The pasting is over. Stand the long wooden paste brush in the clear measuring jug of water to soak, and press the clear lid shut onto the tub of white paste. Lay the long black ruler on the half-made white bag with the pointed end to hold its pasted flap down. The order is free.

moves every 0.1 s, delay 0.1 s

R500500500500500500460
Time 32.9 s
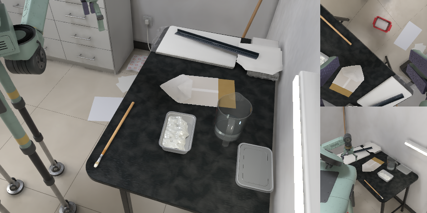C547 R447623472500600500455500589120e389602529

R512507510501493499460
R531517524502483497460
R545525536503476495460e498501501
R548527539504474494460
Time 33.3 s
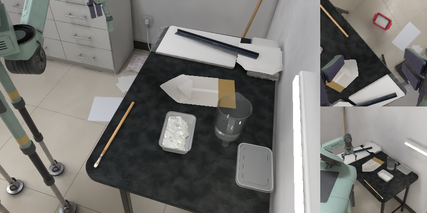C547 R455627478502600502442500581102e389603529

R548526540504473493460e511509504
R549526539504473492460e518515506
R549527539503474492460
R547526538503474492460e519514504
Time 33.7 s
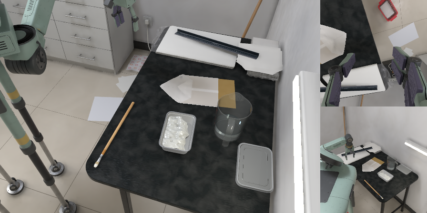C547 R475639494509599509416503554066e393606531

R547526538503474491460e523519506
R549527539502474491462e523518504
R549527538502474490500e522513500
R549527539502473490500
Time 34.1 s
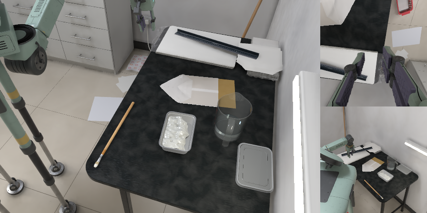C547 R494649510514598516403511520030e402612532

R549527539501474489500
R549526539501475489500
R549526539500475488500
R549526539500474487500
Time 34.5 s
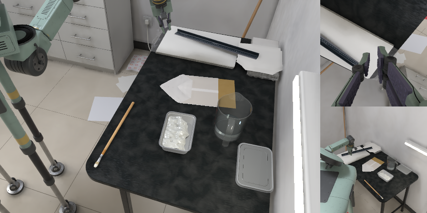C547 R514660526520595523404524485014e413617531

R548526539500475487500
R550527539499475487500
R550527539499475487500
R550527539498475486500
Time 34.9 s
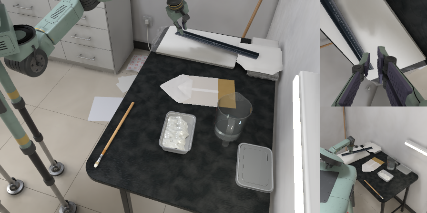C547 R534671542526592530421538452014e426625527

R546524536499478486500
R543523534499479487500
R537520529499482489500
R522512517500489493500
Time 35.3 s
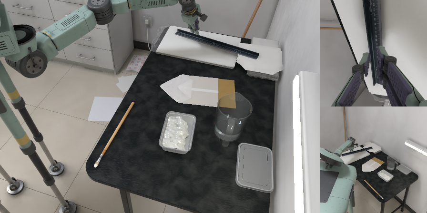C547 R552682557531588536447547430014e443635517

R508503506501496496500
R502499501
hold
R501503500
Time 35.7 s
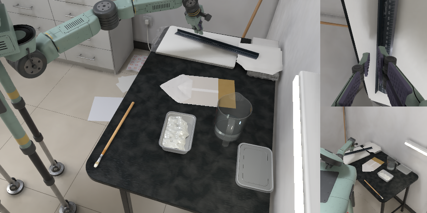C547 R555683560533586538454550427014e449639512

R503512503501500500500
R505520505502501500500
R506521504
R503516503
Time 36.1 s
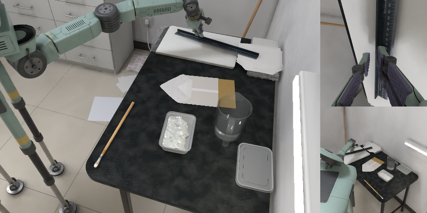C547 R557689561533586539453551428014e450641511

R501511501
R500508500
hold
hold
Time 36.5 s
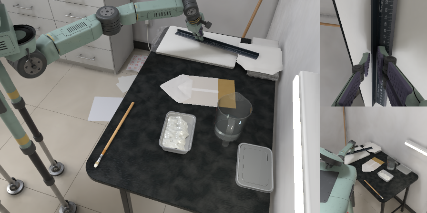C547 R557693561533586540453551428014e451644510

hold
R500502500500500500486
R500503500
hold
hold
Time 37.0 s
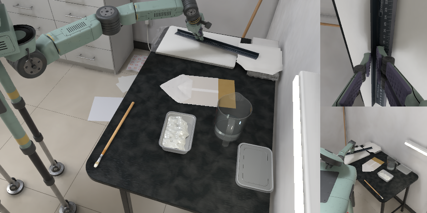C547 R557694561533586540453551428007e450644511

hold
hold
R499494500
R497484499
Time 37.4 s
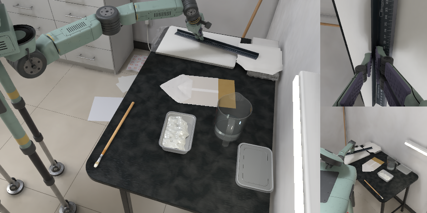C547 R557693561533586539453551428006e450644511

R491470494499499500500
R485461487498498501500
R478456478497498501500
R474459471496498501500
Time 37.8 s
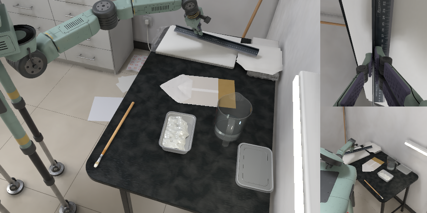C547 R554683559532586539454550427003e446638514

R471463468495497501500
R471463465495496502500
R471464464495496502500
R471465463494496502500
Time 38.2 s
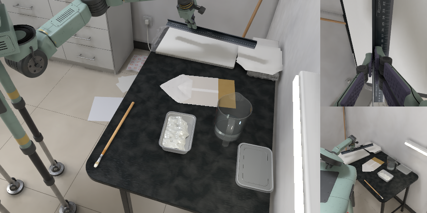C547 R542668546529589536456546423003e435627521

R471467464494496502500
R471468462493496502500
R471471459493495503500e488485501
R472476458493495503500
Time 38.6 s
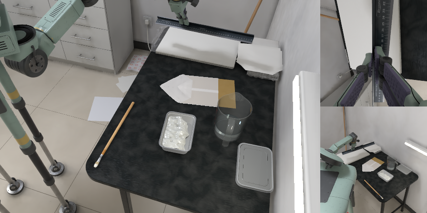C547 R531654531525592531459539417003e427617523

R473481454493494504500
R474488451492493504500
R478500450491493504500
R483513451491493504500
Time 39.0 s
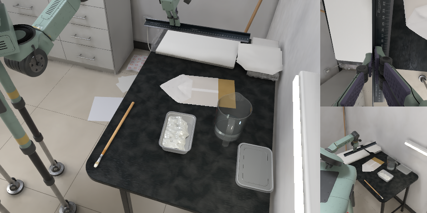C547 R519647513518595524465529411003e424612523

R489526454491493505500
R494535457492493505500
R499541463493493504500
R502544468493494504500
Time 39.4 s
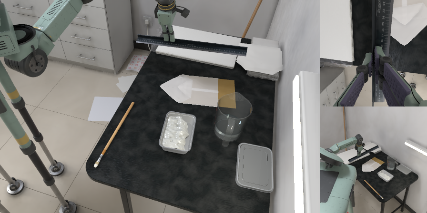C547 R514656495510598515473517405003e428615522

R505548471493494503500
R507548473494495503500
R507550474495495503500
R507545478496496503500
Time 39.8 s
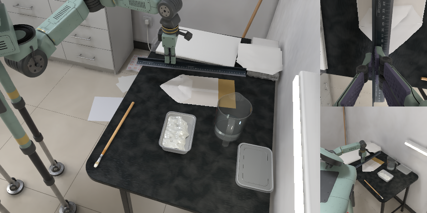C547 R516676482503600507481507402003e435625521

R504529486497497501500
hold
R500499499
hold
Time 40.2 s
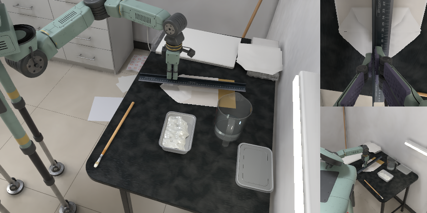C547 R518689476500600503485503401003e439631519

R500502500
R500513501
R500524501
R500523500
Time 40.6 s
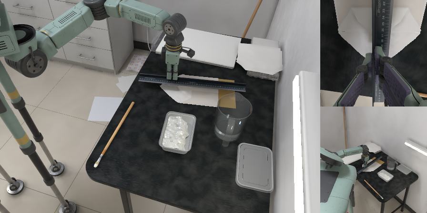C547 R518690476501600503485503401003e439632520

R500513500
hold
R500501500
hold
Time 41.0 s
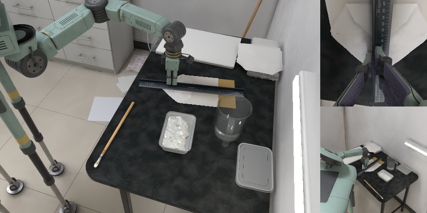C547 R518697476501600503485503401003e440635520

hold
R500500500500500500514
hold
hold
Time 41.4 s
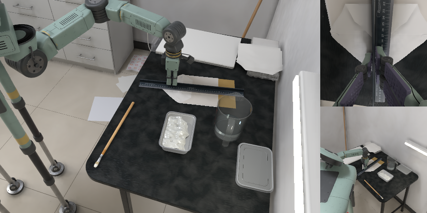C547 R518697476500600503485503401009e440635520

hold
hold
hold
hold
R500482498500502500522
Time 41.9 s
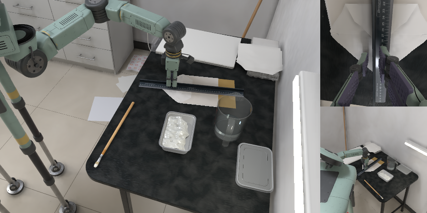C547 R518697476501600503485503401020e440635520

R499466492500505500500
R498468477500511500500
R498482461500516501500
R498493448500520501500
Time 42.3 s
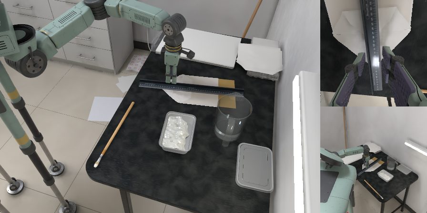C547 R517687472501600503478503403032e440631518

R498496442500522501500
R497497439499524501500
R497498438499525501500
R497499441499524500500
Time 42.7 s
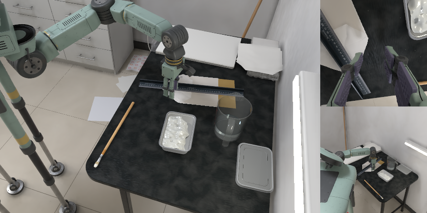C547 R517685449500600502449502414042e450630508

R497498440499524500500
R497498440499524500500
R497498440499524500500
R497498440499525500500
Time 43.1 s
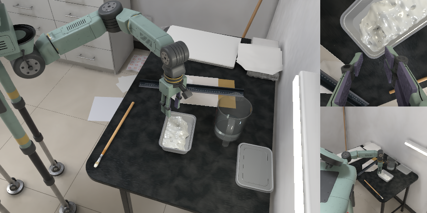C547 R515684421500600501420501440042e459630493

R497498439500525500500
R497499440500524500500
R497499440499524500500
R497498440499525500500
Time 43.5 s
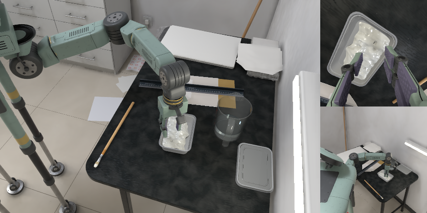C547 R514683395500600501404500473042e466631474

R497498444499523500500
R497499462499515500500
hold
hold
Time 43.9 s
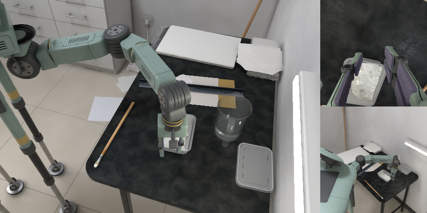C547 R513683376499600501400499499042e469632455

hold
R503515499
R505528500500501500500
R504528503
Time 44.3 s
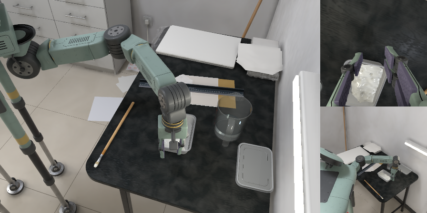C547 R513686376500600500400500499042e469633455

R503516508
R503506514
R504503519
R505501522
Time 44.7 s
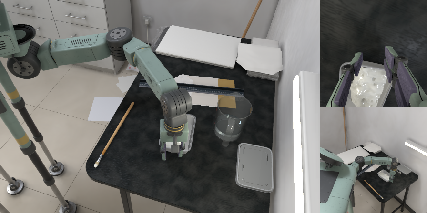C547 R515693380500600500400500500042e470637457

R506500523
R504499516
hold
hold
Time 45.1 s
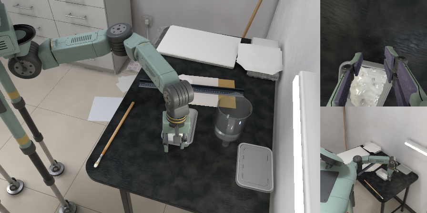C547 R517693388500600500400500500042e469637464

hold
R503484496499498498460
R508471491499495496460
R523473485497489491460
R538489481495483487500
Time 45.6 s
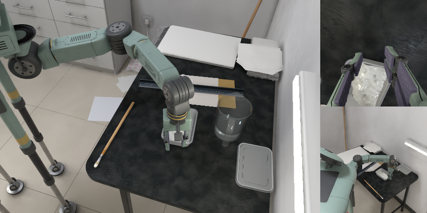C547 R518687386503600499400503496042e469634463

R550500478492478483500
R555504476490476481500
R557505475488476480464
R558505475487476480500
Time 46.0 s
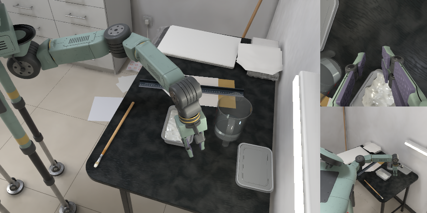C547 R536684378524597494408521468027e469633455

R558505475485476481500
R556505476483478481500
R558505475481478481500
R554504477481480482500
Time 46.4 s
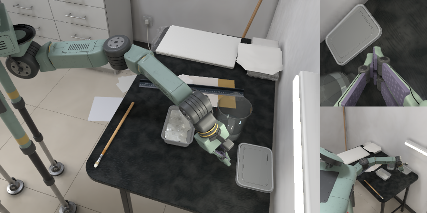C547 R560686368550586488431532435000e469638443

R534503485488488488500
R514502494495495494500
hold
hold
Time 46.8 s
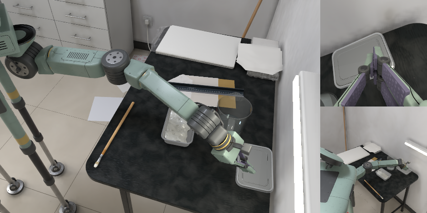C547 R574687362566574485450529418000e468643433

hold
hold
R507513498
R513525497
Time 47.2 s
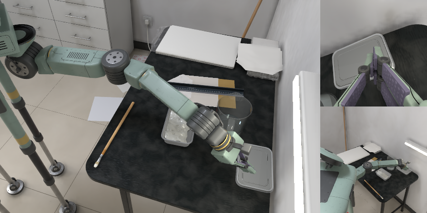C547 R574687362566573485450529418000e468643433

R510527497
R503517498500500500500
R492508497501500503500
R483506495501500507500
